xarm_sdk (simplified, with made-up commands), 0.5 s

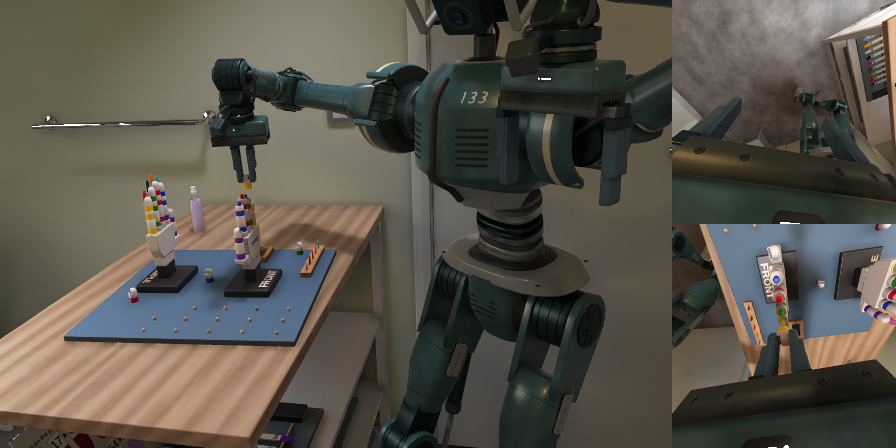R 325 -376 247, -8 -11 -99, 78 -63 1, 15. L 352 386 373, 0 0 -100, 0 -100 0, 110. Base. Camera 891 771 552, -53 -78 -32, -81 58 -7
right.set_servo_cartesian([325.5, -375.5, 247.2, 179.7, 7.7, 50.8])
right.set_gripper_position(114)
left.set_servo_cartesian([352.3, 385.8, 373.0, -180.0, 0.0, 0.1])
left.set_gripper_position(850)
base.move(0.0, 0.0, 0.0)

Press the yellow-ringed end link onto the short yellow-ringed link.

right.set_servo_cartesian([325.7, -375.1, 236.9, 180.0, 7.9, 45.0])
right.set_gripper_position(3)
left.set_servo_cartesian([352.3, 385.8, 372.9, -180.0, 0.0, 0.1])
base.move(-0.1, 0.0, 0.0)
